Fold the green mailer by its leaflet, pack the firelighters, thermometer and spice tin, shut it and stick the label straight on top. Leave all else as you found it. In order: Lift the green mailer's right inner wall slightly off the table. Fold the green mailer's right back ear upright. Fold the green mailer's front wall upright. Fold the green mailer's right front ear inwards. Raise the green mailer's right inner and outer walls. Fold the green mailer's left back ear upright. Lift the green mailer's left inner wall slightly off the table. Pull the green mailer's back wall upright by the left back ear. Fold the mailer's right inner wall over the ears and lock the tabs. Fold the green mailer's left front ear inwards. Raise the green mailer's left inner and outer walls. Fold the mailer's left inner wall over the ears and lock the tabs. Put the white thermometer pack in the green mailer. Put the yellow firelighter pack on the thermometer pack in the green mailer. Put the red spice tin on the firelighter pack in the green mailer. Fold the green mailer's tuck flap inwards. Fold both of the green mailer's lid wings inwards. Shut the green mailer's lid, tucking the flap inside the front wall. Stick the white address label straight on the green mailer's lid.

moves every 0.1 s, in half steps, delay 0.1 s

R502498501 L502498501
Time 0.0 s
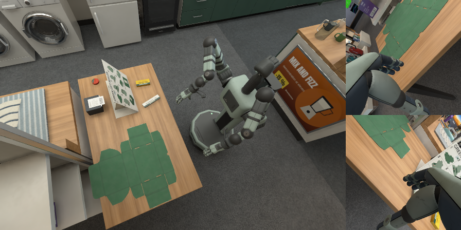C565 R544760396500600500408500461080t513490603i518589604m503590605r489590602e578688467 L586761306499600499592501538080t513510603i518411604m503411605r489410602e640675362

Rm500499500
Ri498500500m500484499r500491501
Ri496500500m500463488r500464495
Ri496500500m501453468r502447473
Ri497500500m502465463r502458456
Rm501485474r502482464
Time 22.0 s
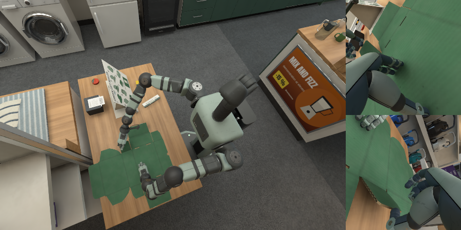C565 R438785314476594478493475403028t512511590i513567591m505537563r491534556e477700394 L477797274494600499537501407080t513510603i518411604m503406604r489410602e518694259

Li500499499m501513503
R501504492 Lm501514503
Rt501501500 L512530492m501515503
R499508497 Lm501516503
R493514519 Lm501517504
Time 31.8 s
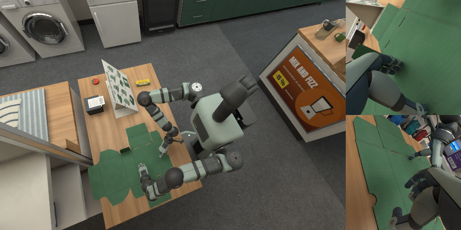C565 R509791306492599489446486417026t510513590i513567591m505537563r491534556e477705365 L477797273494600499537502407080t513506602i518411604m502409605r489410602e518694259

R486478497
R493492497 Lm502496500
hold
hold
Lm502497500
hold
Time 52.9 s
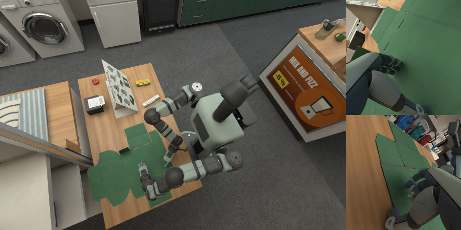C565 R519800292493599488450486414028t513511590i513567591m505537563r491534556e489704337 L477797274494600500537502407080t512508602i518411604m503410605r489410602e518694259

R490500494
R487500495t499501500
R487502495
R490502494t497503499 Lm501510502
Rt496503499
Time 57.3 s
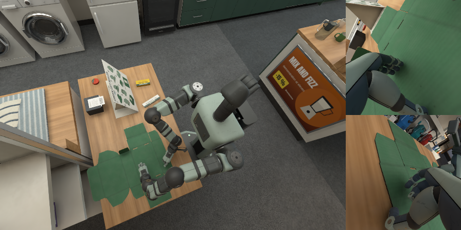C565 R518799292494599489450487414028t514511591i513567591m505537563r491534556e488702337 L477797274493600500538502407080t511508602i518411604m503410605r489410602e518694259

R478484489 Lm504510503
R478480489
R477478488t492506495
R475476488
R471472486
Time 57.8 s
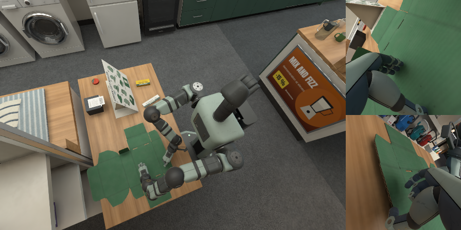C565 R517795292495599489450488414028t514511591i513567591m505537563r491534556e487699339 L477797274493600500538502407080t511508602i518411604m503410605r489410602e518694258

R467468485
R464466483
R464472483
L514540497
Lt506498501m505510502
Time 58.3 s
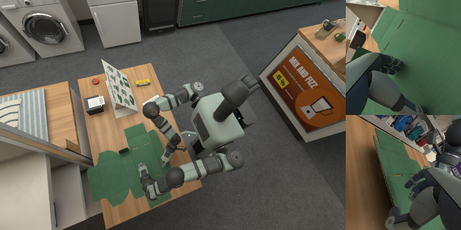C565 R514787290494599489450487414026t513513590i513567591m505537563r491534556e486692341 L477797274493600500538502407080t511508602i518411604m503410605r489410602e518695258

R482506491
Rt495503497
hold
Rt496502498 Lm505508503
Rt496501498 L516540493
R486508492
R499510502t496501498
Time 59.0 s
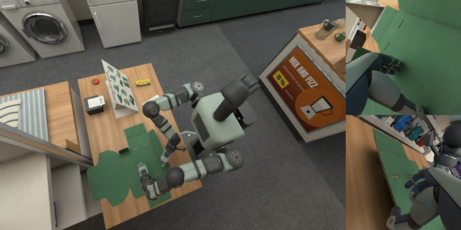C565 R514787290494599489450487414026t513513590i513567591m505537563r491534556e486692341 L477797274492600500538502408080t512508602i518411604m503411605r489410602e518694258

R511514515t496501498 Lm505508502
R503518542
R493520566t502497501 L517540496
R486518568t504496501 L519538497
R485516559e504470500 L519536497t503497500m502507503
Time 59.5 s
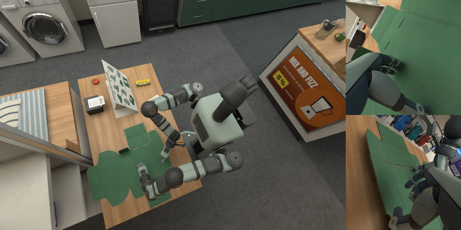C565 R513791302493599488450486414026t511513590i513567591m505537563r491534556e485692344 L476797274493600499538502407080t513509603i518411604m505411605r489410602e518694259

R485514548t502498501e518474477
R486522542e521496463
R483530538e519526462
R478532534e507548481 L516536498t504498501m502508503
R469522518e490532513
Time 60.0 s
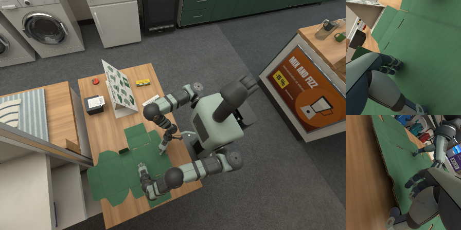C565 R508797313493599489450487414028t513511591i513567591m505537563r491534556e489694337 L477797274493600500538502407080t512508602i518411604m504410605r489410602e518694259

R461510500e484502528
R463490490e490472526
R470470488
R467460485499500502500t497502499
R465460484
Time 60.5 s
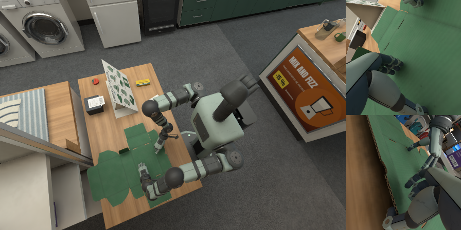C565 R502795313493599488450487415030t517509591i513567591m505537563r491534556e486690342 L477797274493600500538503407080t512508602i518411604m503411606r489410602e518694258

R462464483t494503499 Lm503507502
R459468479t494504499 L514538497
R456472480t494504499
R454478480t495504499
R452486479t495503499 L517538496
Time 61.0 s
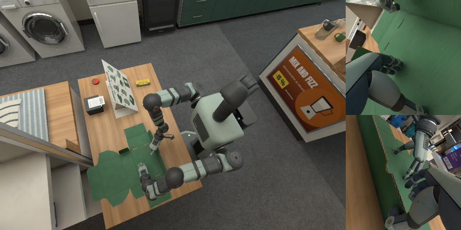C565 R492786308493599488450486414027t513512591i513567591m505537563r491534556e489675344 L477797274493600500538502407080t512508602i518411604m504411605r489410602e518694259

R451490478 Lm502507502
R452500479
R452508479
R454518480
R458522481
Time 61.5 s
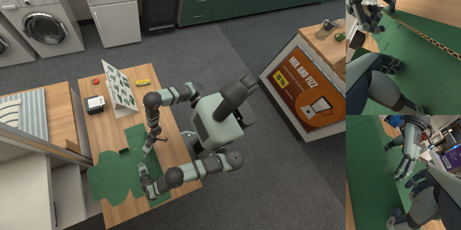C565 R482787304493599488450486414027t512513591i513567591m505537563r491534556e489674345 L477797274493600499538502407080t512508602i518411604m503411605r489410602e518694259

R469524486t498501499
R478518489
R482516491t497501499 Lm503506503
R486514492
hold
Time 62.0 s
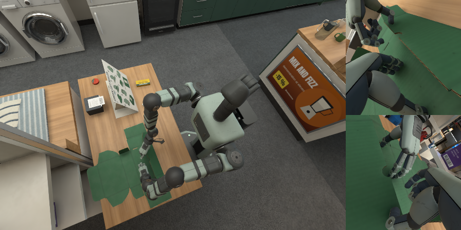C565 R478789302493599489450487414028t513511590i513567591m505537563r491534556e488678344 L477797274493600499538502407080t511508602i518411604m502410605r489410602e518694259

L512540496
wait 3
Lm504506502
R488514493
hold
R486514492t496502500
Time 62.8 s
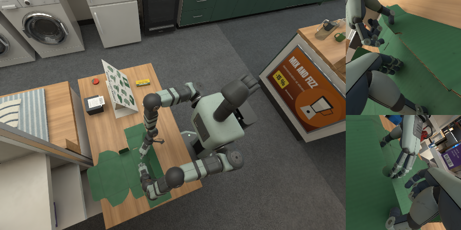C565 R478790302493599489450487414028t513511590i513567591m505537563r491534556e488678344 L477797274493600499538502407080t511508602i518411604m503410605r489410602e518694259

Lm504506502
R488514493 Lm505506502
hold
R488514493
hold
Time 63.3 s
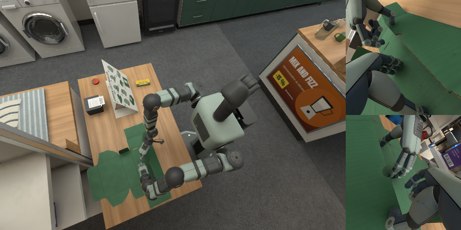C565 R477790302493599489450487414028t513511591i513567591m505537563r491534556e488678344 L477797274493600499538502408080t512508602i518411604m503410605r489410602e518694259

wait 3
R488514493 Lm504506503
R488516493t496503499
hold
hold
R488514493
hold
hold
Rt495502500 Lm504506502
R486516492
hold
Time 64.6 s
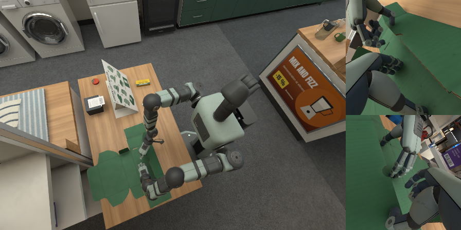C565 R477790302493599489450487414028t513511590i513567591m505537563r491534556e488678344 L477797274493600499538502408080t512508602i518411604m503410605r489410602e518695258

R488514493t495503500
hold
R488516493
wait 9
Lm504505502
hold
hold
hold
Rt495504499
hold
hold
R486514492
hold
R486514492
hold
hold
Rt496503500
hold
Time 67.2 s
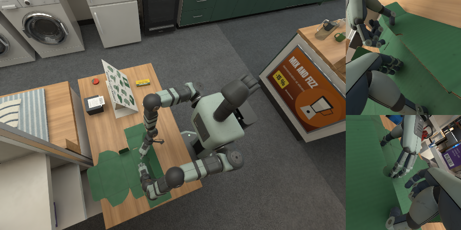C565 R477790302493599489450487414028t513512590i513567591m505537563r491534556e488679344 L477797274493600499538502408080t512508602i518411604m503410605r489410602e518694258

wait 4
R508480501
R523456507
R531446508
R530446510t499501500 L519538497
R521464506t501499500
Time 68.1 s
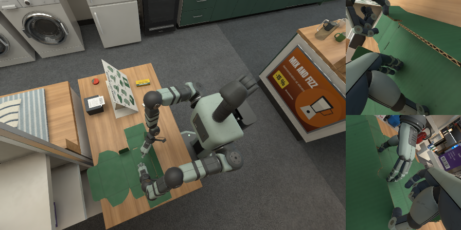C565 R482781304493599488450486414025t509514590i513567591m505537563r491534556e492668346 L476797274494600500538502407080t513508603i518411604m505410605r489410602e518694259

Rt503497500 L517536496
Rt504497500 Lm502505502
hold
Lm502505503
hold
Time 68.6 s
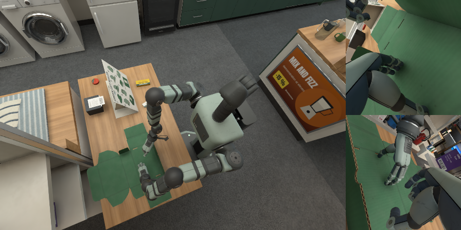C565 R484778305493599488450486414027t513512590i513567591m505537563r491534556e492666346 L476797274494600499538502407080t513508603i518411604m504410605r489410602e518694259

Lm502505503
R501502498
hold
hold
hold
Lm501505502
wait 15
Lm502506502
hold
hold
hold
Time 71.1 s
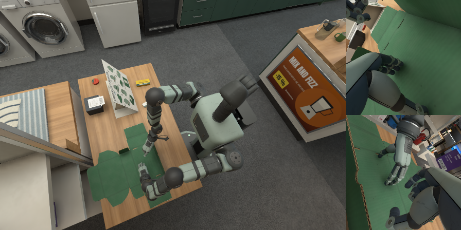C565 R484778304493599488450486414028t513511590i513567591m505537563r491534556e492666346 L477797274494600500538502407080t512508603i518411604m503410605r489410602e518694259

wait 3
Rt500500501i500501502
Rt501497505i500505507m499501507r500499503
Rt501491511i501513512m498510527r500499518
Rt501484512i503515511m498534540r498519540
Rt499482507i504515505m499545532r498549542
Rt499489502i504508501m500540515r498551526
Rt499495500m500523502r500536506 Lm501505502
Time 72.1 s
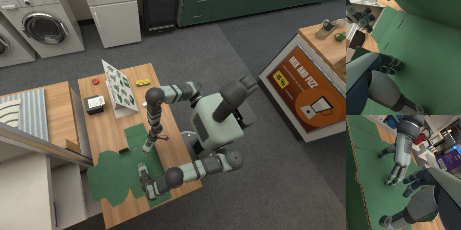C565 R484778304493599488450486414075t514493604i516588604m503573605r489564602e492666346 L477797274494600500538502407080t512508603i518411604m503410605r489410602e518694259

Rt499498499m500511499r500516498
Rr500508498
Rr500504499
Rt500499500m500501500
Lm502505503
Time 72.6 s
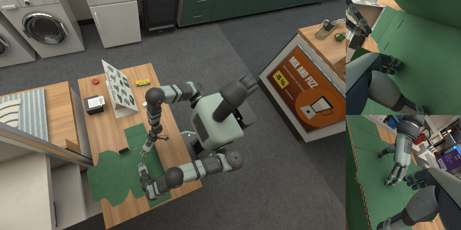C565 R484778304493599488450486414080t513490603i518589604m503589605r489590602e492666346 L477797274494600499537502407080t512508603i518411604m503410605r489410602e518694259

R500500511501498496500t500508501i500498500m500497500r500497500
R500496543502494490500t500512501i500494501m500493500r500493500
R498492575504488484500t500514501i500492501m500490500r500491500
R497490589506486481500t500512500i500491500m500489500r500490500
R499492588506486481500t500511500i500490500m500489500r500489500 Lm502506502
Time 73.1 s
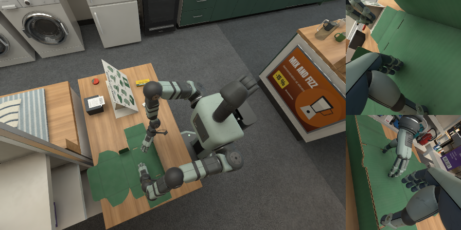C565 R484777315501600490455492411066t513502605i518581605m503581605r489582602e489665354 L477797274493600500537502407080t512507603i518411604m503410605r489410602e518694259

R502492587507486481500t500505500i500490500m500489500r500489500
R500498582507488483500t500504500i500494500m500495500r500495500
R499516562503494493500i500495500m500495500r500495500
R496540542499502504500t500504500i500498500m500499500
R496566520496510516500t500499500r500499500
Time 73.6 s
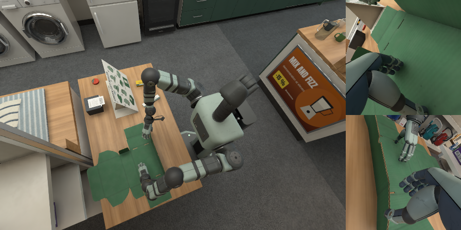C565 R484778335513599494462500407046t513511604i518570605m503569605r489570602e486663372 L477797274493600500538502407080t512508603i518411604m503410605r489410602e518694259

R490572504494514521500t500501500i500499500m500499500r500499500
R474546490496508516500t500510499i500493500m500496500r500499500
R457516478499498508500t499500500i500498500m500498500
R454502471498490506500t500498500
R460500471497486503500t500495500
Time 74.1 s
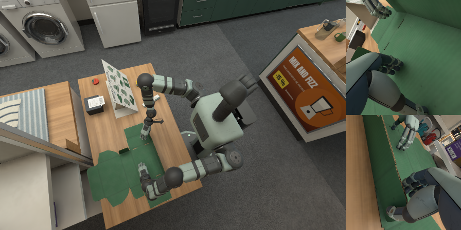C565 R476789333500599490460490409041t513513604i518566605m503567605r489568602e479678374 L477797274493600500538502407080t512508602i518411604m503411605r489410602e518694259

R472500474497476501500t500497500
R483500474500466500500
R490500472499462497500t498500500
R495500470499462497500 Lm502505503
R497502471500464496500t498502500
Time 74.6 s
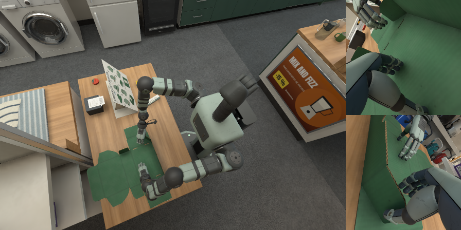C565 R472789327504599488487489401045t513509605i518567605m503567605r489568602e479680370 L477797274493600500538502407080t512508602i518411604m503411605r489410602e518694259

R499502470500464494500
R501502466499464491500t499503500
R503502460500464489500t499503500
R510504454503470486500t500504500
R515502446505478483500 Lm502504502
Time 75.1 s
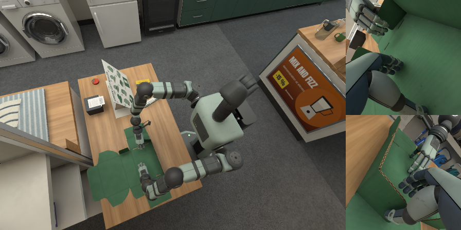C565 R473789319514599491515489402044t511510605i518567605m503567605r489568602e479684365 L477797274493600500538502407080t512508603i518411604m503410605r489410602e518694258

R524504445505490483500
R530506452505498487500t501503500
R540506460504500491500
R545506468502500494500t501502500 Lm501504502
R552504478
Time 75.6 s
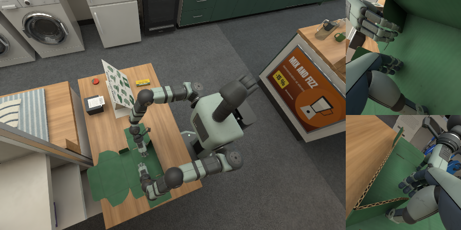C565 R481790307526596497521491403042t512512605i518567605m503567605r489568602e480688357 L477797274493600500538502407080t512508603i518411604m504410605r489410602e518694259

R546502488
R528500494t502501500
R501498498
R467492502498500506500
R442484505496500511500
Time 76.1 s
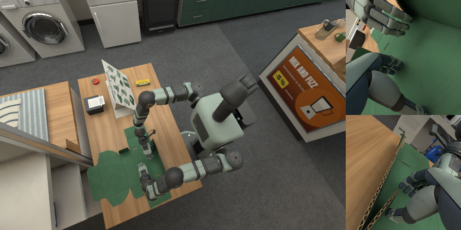C565 R487790305525597496521491403042t513512605i518567605m503567605r489568602e481685354 L477797274493600500537502407080t512508603i518411604m503410605r489410602e518694259

R436472509494500515500
R442464516493500517500t501500500
R453456520491500518500t500499500
R463448522491500518500t499499500 Lm502504502
R471442525493500517500
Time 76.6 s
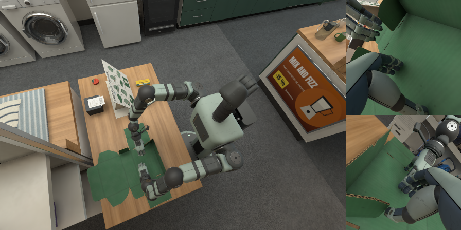C565 R472780309510599489523487404042t513512605i518567605m503567605r489568602e482677360 L477797274494600500537502407080t512508603i518411604m503410605r489410602e518694259

R480446522494500515500
R490470513
hold
R498502499
hold
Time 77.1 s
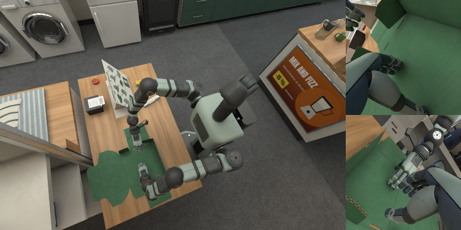C565 R469772313504599486524486404042t513512605i518567605m503567605r489568602e484671363 L477797274494600500537502407080t512508603i518411604m503410605r489410602e518694259

hold
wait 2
R491502538497510501500
R482502577495518502500
R477502596492524503500
R478504597492524503500 Lm502505502
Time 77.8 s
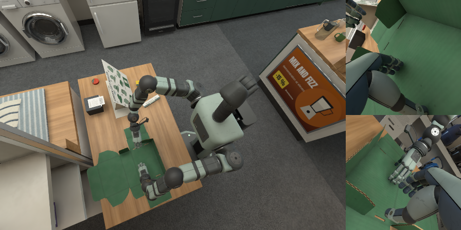C565 R468773320502599484518484403042t513512605i518567605m503567605r489568602e483670368 L477797274494600499537502407080t512508603i518411604m503410605r489410602e518694259

R479504595492522503500
R478506592492522503500
R476520587492524503500
R473536578492522503500
R474552565493520501500
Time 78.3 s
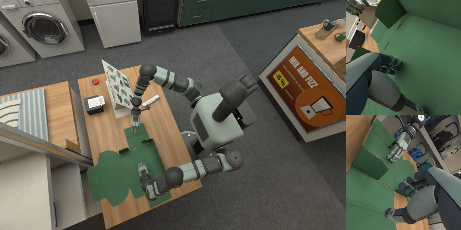C565 R460775347494597476495476403042t513512605i518567605m503567605r489568602e481676392 L477797274494600499538502407080t512508602i518411604m503410605r489410602e518694259

R476564549493518501500 Lm502504503
R488578523492512503500
R501578498492504503500
R512536470490500503500
R521488452488500502500
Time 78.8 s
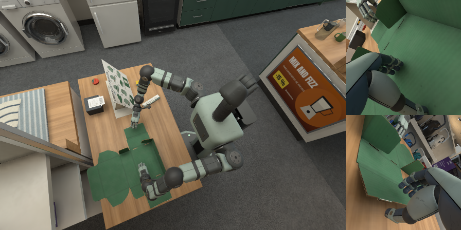C565 R456791355489595470486469406043t513512605i518567605m503567605r489568602e479692399 L477797274493600500538502407080t512508603i518411604m503410605r489410602e518694258

R523446449490500503500
R520430454495498502500
R519436458502486501500t501501500
R519448458509474499500
R519458458512466498500t502502500
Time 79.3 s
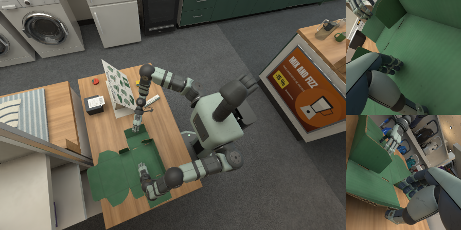C565 R462779343490593465492464407044t512510605i518567605m503567605r489568602e480680393 L477797274493600500538502407080t512508603i518411604m504410605r489410602e518694258

R520464461513464499500
R522470457514464501500 Lm501504502
R524472451516464502500
R525476448516466502500t501503500
R526478446517468505500
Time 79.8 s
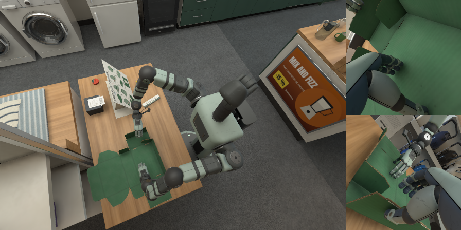C565 R469770333499597476524477406044t513510605i518567605m503567605r489568602e482669377 L477797274493600500538502407080t512508603i518411604m503410605r489410602e518694258

R531480433519480506500t501504500
R534486421519494506500
R529496428
R524506441504502501500t501504500
R519512452
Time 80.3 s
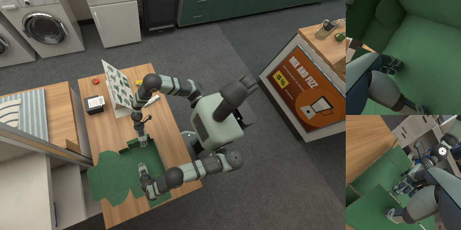C565 R477767316497599489535491407043t513512605i518567605m503567605r489568602e489662359 L477797274493600500537502407080t512508603i518411604m503410605r489410602e518694259

R518514455500500500500t500502500 Lm502504502
R515522457502500501500
R514530460504500501500
R511542468509500504500
R509546473513500505500t499499500
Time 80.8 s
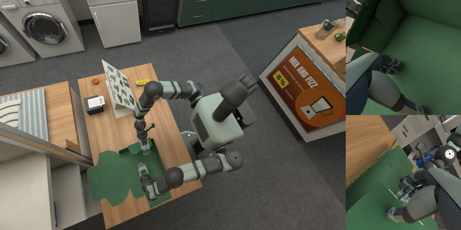C565 R482772306496600492535494406040t513514605i518567605m503567605r489568602e491666350 L477797274493600500537502407080t512508603i518411604m503410605r489410602e518694259

R513534462509500504500t499498500
R517514451
R517480457t500499500
R511456472
R505464487
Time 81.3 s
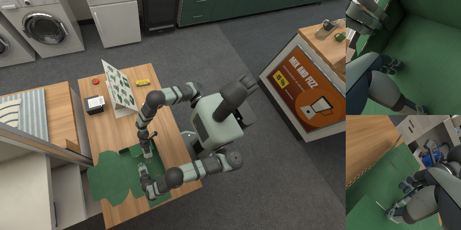C565 R485776297494600498535500406042t513512605i518567605m503567605r489568602e494667343 L477797274494600500537502407080t512508603i518411604m503410605r489410602e518694259

R500484494
R498498499
hold
hold
Lm502505502
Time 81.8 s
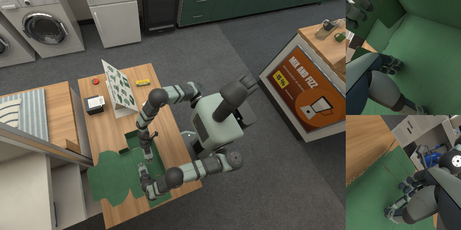C565 R486771296494600497535500406043t513511605i518567605m503567605r489568602e496663343 L477797274494600500538502407080t512508603i518411604m503410605r489410602e518694259

hold
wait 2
R485502490501500498500t500499500i500501500m500501500r500501500 L518502488499500497500
R469506481501496496500t500496500i500505500m500505500r500504500 L521470474502500501500
R462512476503494497500t500492500i500508500m500508500r500507500 L512448455503492508500t501500501
R470516479503494497500t500490500i500510500m500510500r500510500 L504440441504482512500t498503500m499499499
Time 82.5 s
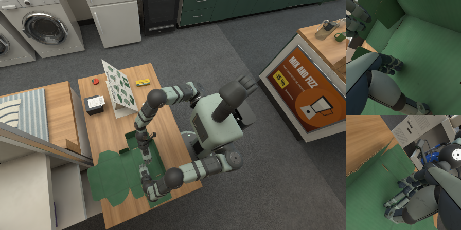C565 R481773293496600498536500407048t513509605i518570605m503570605r489570602e494667343 L479794270493600500538503408080t516506603i518411604m505414607r489410602e520688256

R478526485t500489500i500511500m500511500r500511500 L502454430505474515500t497503500m498496498
R482536491500498500500t500489500i500511500m500511500r500510500 L497466421507468516500
R489550496t500489499i500510499m500511500r500511500 L491482415507468516500t498502500
R494556498t500492499i500506499m500508500r500508500 L485496414506468517500
R500560500 L479510418506468517500
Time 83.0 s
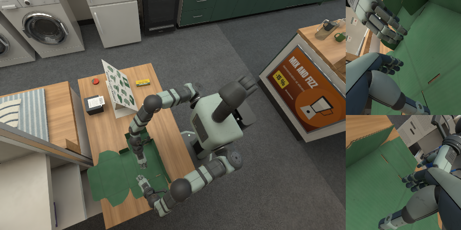C565 R476782289497600499539501408080t512492604i518587605m503587605r489587602e490678341 L477784250479598502559514420080t513510603i518411604m503411605r489410602e527685242

R501558503 L475516421504468517500
R503548503 L478516435504474512500
R503534503 L486512455503482510500
R501516503 L493506480
L498502495501496503500
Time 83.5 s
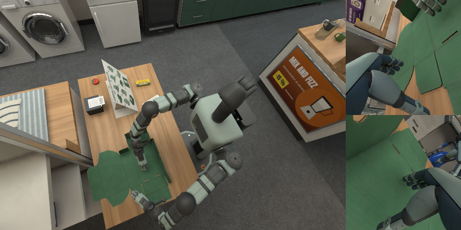C565 R476794289497600499539501408080t513490603i518588605m503590605r489590602e488687340 L472788233468595500573524436080t512511603i518411604m503410605r489410602e532693233

hold
R501500503
hold
hold
R503498503 L502500505
R502498505 L501500507
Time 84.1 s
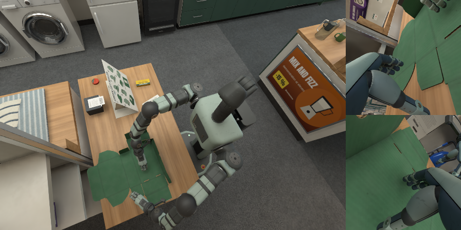C565 R476794289497600499539501408080t512490603i518588605m503590605r489590602e488688340 L471788232467594500573526437080t512511603i518411604m503410605r489410602e532694233

R502498505
L500498504
hold
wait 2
R501512503
R501530503
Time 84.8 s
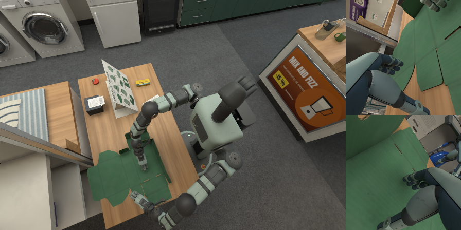C565 R476794289497600499539501408080t512490603i518588605m503590605r489590602e488689340 L471788233467594500573525437080t512511603i518411604m503410605r489410602e532694233

R501530503
hold
hold
R503512503
hold
